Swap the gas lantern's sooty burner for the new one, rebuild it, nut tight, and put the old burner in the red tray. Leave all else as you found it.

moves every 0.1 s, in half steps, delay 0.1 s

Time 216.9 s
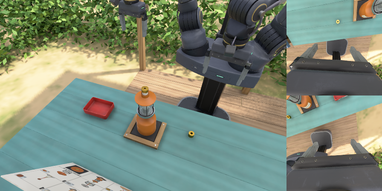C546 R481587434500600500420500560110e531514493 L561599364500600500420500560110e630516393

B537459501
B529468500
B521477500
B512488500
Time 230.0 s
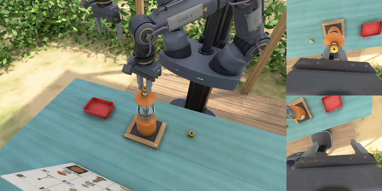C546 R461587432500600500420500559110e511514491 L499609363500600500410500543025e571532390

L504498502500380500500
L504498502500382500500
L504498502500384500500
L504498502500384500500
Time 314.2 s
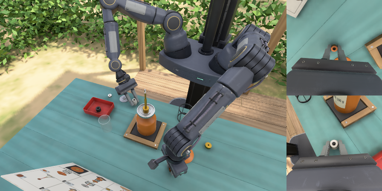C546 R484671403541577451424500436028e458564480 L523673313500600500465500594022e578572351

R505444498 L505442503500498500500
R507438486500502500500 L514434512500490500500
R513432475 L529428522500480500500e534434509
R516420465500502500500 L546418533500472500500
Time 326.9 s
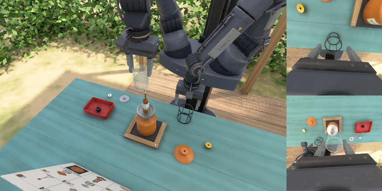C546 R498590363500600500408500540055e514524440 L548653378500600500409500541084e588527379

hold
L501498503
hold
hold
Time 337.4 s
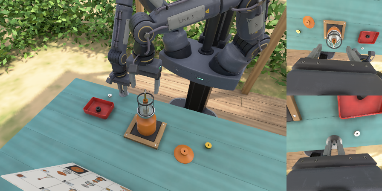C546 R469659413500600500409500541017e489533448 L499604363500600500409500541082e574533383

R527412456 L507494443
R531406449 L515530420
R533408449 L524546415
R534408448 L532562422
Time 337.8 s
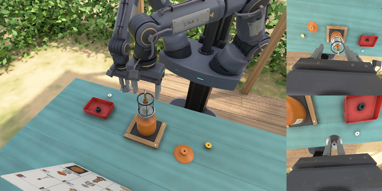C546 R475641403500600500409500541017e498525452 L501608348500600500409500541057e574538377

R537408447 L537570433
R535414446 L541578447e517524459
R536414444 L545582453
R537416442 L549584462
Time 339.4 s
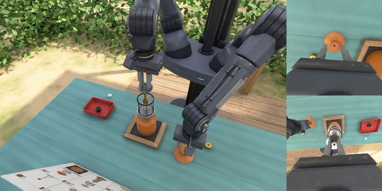C546 R499605363500600500409500541017e513525438 L539667330500600500409500541046e586550357

hold
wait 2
R500498504 L498498504
hold
R500498504
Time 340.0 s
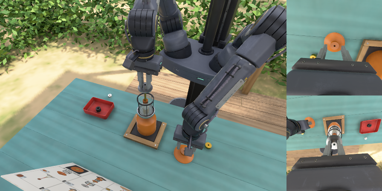C546 R499605363500600500409500541017e513525438 L539667330500600500409500541046e586550357

hold
hold
R501506503 L501502503
R499514502 L501506503
R500522500 L499510502
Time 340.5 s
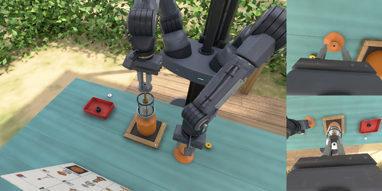C546 R499606363500600500409500541017e513526438 L539667330500600500409500541046e585551357

R500524500 L500512500
R501526503 L502512501
R501526503 L502510501
R501532503 L501508503
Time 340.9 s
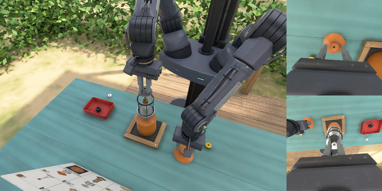C546 R499611363500600500409500541017e512527436 L539670330500600500409500541046e585553356

R501538503 L499508502
R501536503 L499506502
R501526503 L502506501
R501514503
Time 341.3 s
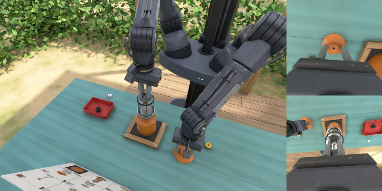C546 R499619363500600500409500541017e511529434 L538671330500600500409500541046e584554356

hold
hold
hold
R501498503500500500513 L499498502500500500479
hold
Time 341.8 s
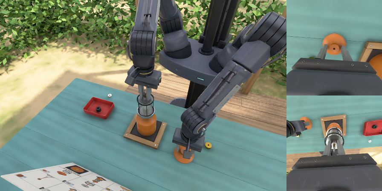C546 R499620363500600500409500541017e511529434 L539672330500600500409500541046e584554356

hold
hold
hold
hold
R502492501 L502490501
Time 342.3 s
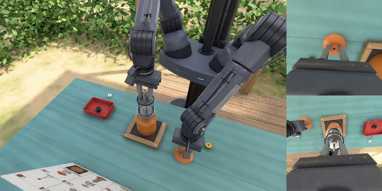C546 R499620363500600500409500541030e511529434 L539672330500600500409500541031e584554356

R502478501 L502476501
R501460503 L501458503
R501442503 L501446503e520472508
R501430503 L495438506e520470510
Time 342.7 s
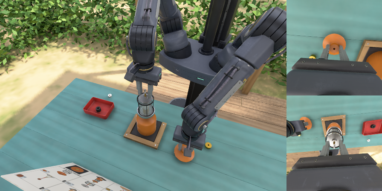C546 R499613363500600500409500541030e512527436 L539665330500600500409500541031e586549357

R501432503 L490434511
R490448515500500500506 L482422518
R469472538 L475410523
R451502560 L473402526
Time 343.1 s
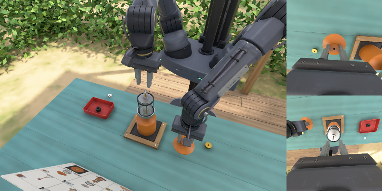C546 R496602366500600500409500541030e512524441 L535649333500600500409500541031e589541362

R439530570 L470402527
R437552573 L466402530
R439562570 L466406530
R441570566 L466404532
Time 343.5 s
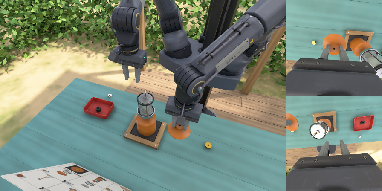C546 R483611381500600500409500541036e506522450 L528629339500600500409500541031e591533369

R447572563 L465408533
R447578563 L458408537
R449578559 L455412540
R449582559 L449418546
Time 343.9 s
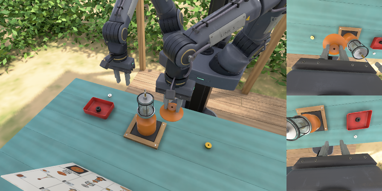C546 R472628393500600500409500541036e499524452 L520610346500600500409500541031e589529376

R450582557 L443426549
R452582558 L437446557
R452582558 L429470562
R453582557 L436496559
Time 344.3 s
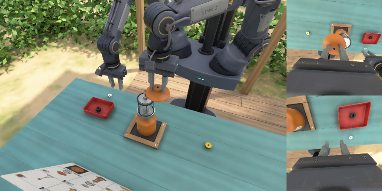C546 R461645405500600500409500541036e491530451 L506599357500600500409500541031e581530381

R451582556 L449514546
R454580555 L473518526
R453582557 L490510511
R459572549
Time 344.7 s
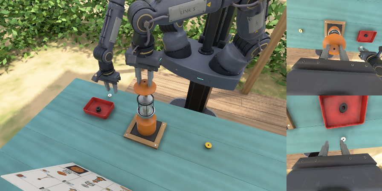C546 R451663417500600500409500541036e480540451 L499601364500600500409500541031e574533383

R469554538
R482534527
R492514512
hold
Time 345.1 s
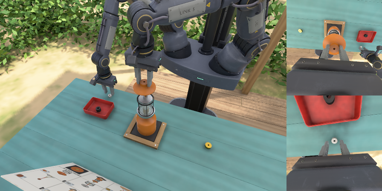C546 R446671422500600500409500541036e475546452 L499601364500600500409500541031e574533383

hold
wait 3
R504496497 L504500500
hold
L505498498
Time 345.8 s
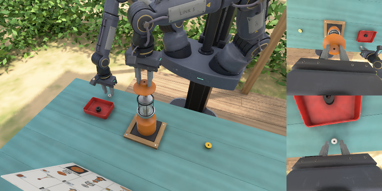C546 R446671422500600500409500541036e475546451 L499602363500600500409500541031e574533383

hold
hold
R502500501 L504510502
R502504501 L504520502
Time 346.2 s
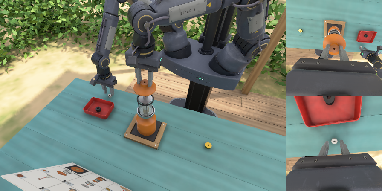C546 R446671422500600500409500541036e475546451 L499602363500600500409500541031e574533383

R502508501 L504528500e497510489
R502510501 L503530499e497512487
R502510501 L502530501
R503508499 L502524501
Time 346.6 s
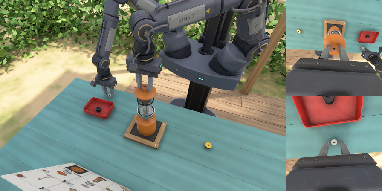C546 R446674422500600500409500541036e474547451 L499609363500600500409500541031e574534381

R504508500 L504524502
R504506502 L504524500
R502506501 L504524500
R502504501 L502520501
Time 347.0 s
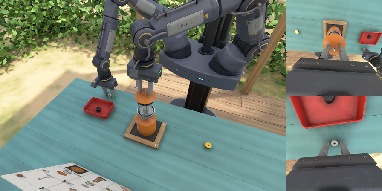C546 R446675422500600500409500541036e473549450 L499614363500600500409500541031e573535381

L502512501
hold
R502498501
hold
R502498501500500500481 L504498500500500500513
hold
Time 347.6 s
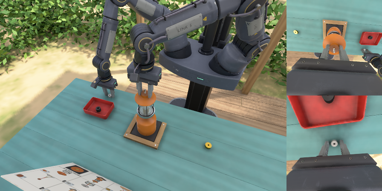C546 R446676422500600500409500541036e473549450 L499616363500600500409500541031e573536380

hold
R503498499 L502498501
hold
hold
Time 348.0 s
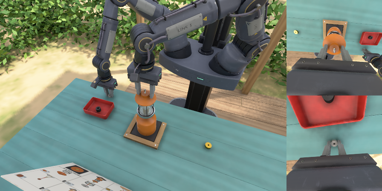C546 R446676422500600500409500541021e473549450 L499616363500600500409500541044e573536381

R502496501 L504496500
R502484501 L504480500
R502468501 L502458501
R503452499 L502436501
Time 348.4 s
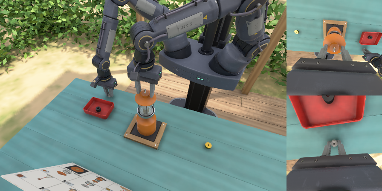C546 R446673422500600500409500541021e474547451 L499612363500600500409500541044e574535381

R505444498 L507428499500500500497
R517442484 L532448490
R530442468 L558482478
R544436455 L581512470
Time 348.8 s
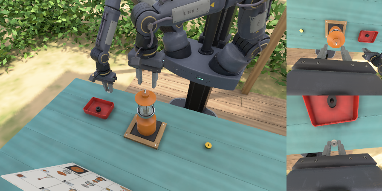C546 R448662419500600500409500541021e480539453 L505602361500600500409500541041e580530382

R550426447 L592532466
R554422444 L594548467
R553424446 L586556468
R550426447 L581562470
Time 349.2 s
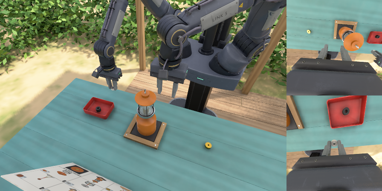C546 R459646407500600500409500541021e490530452 L523611354500600500409500541041e593526379

R551424445 L578566471
R551424445 L576570474
R553422442 L576576474
R554428444 L572576474
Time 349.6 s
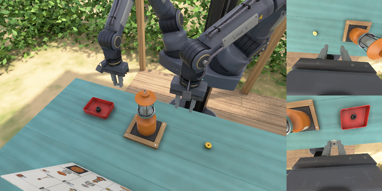C546 R470630396500600500409500541021e498525452 L539626348500600500409500541041e600526375

R555428443 L567578476
R555430443 L566580478
R555432441 L563580479e509526464
R557436437 L561586478
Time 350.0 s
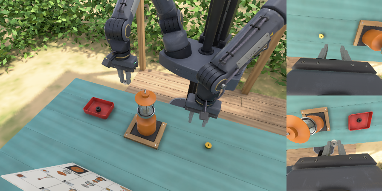C546 R481616383500600500409500541021e504523450 L552643343500600500409500541041e602530369

R561440435e534502466 L558588478
R564452432 L555590481
R564462432 L549588485
R555482441 L538574488
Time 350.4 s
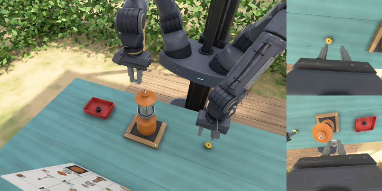C546 R494605369500600500409500541021e511524442 L564662339500600500409500541041e601538361

R540498458 L527554491
R519506481 L513526497
R507502495
L501498503
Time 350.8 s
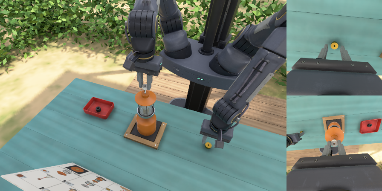C546 R499606363500600500409500541021e513526438 L567670338500600500409500541041e600542357

hold
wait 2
R498500504 L499498502
R497500505 L496498503
hold
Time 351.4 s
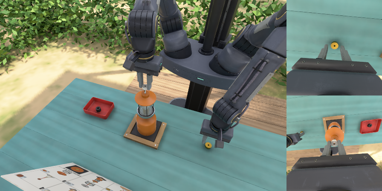C546 R499606363500600500409500541021e513526438 L567670338500600500409500541041e600542357

hold
hold
hold
R501504503 L502502501
R501508503 L502508501
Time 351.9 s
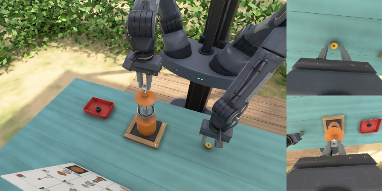C546 R499606363500600500409500541021e513526438 L567670338500600500409500541041e600543357

R501510503 L502512501
R501510503 L499510502
R501510503 L499508502
R501510503 L499508502
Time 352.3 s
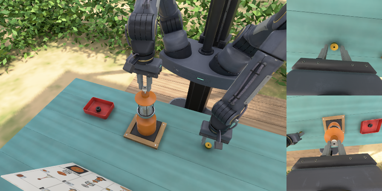C546 R499608363500600500409500541021e513526437 L567672338500600500409500541041e598544356

R499510502 L502508501
R499510502 L502506501
R500510504 L501506503
R500512504 L499506502
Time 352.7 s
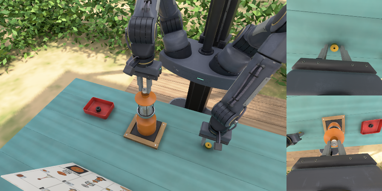C546 R499611363500600500409500541021e512527437 L567674338500600500409500541041e598545355

R501510503 L499506502
R501510503 L500506500
R501506503 L501504503
L501500503
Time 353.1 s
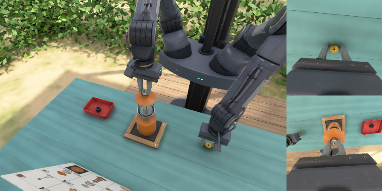C546 R499613363500600500409500541021e512527436 L567676338500600500409500541041e597547355

hold
hold
R501500503500500500513 L499498502500500500475
hold
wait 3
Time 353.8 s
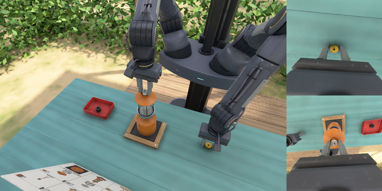C546 R499613363500600500409500541034e512527436 L567676338500600500409500541025e597547355

hold
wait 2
R499488502 L502488501
R499468502 L502470501
R501452503 L501454503
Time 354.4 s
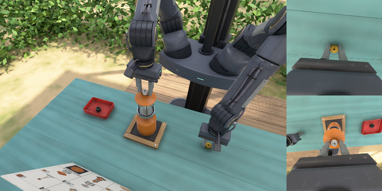C546 R499612363500600500409500541034e512526437 L567674338500600500409500541025e598545356

R501446503 L499448502
R501458503 L501460503
R500476500 L501480503
R485494512500500500540 L487482507500490500500
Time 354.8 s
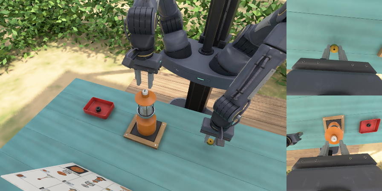C546 R499603363500600500409500541034e513525439 L567666338500600500409500541025e601540359

R455500531500500500540 L466458514500470500500
R423498553500500500540 L443430522498450499500
R404498567500500500540 L428412530498438499500
R392498573500500500540 L419404535500430500500e476458555
